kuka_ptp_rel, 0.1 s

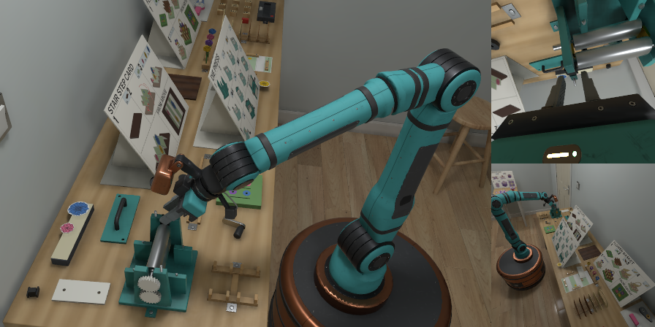R joints -8 -9 115 -30 42 46, 680 8 953, 59 -25 -76, 38 92 -1, 31. Camera 801 752 1783, -28 -69 -66, -95 30 9

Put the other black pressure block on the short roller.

PTP_REL {A1 -0.70, A2 1.55, A3 -2.13, A4 -1.82, A5 2.39, A6 3.96}
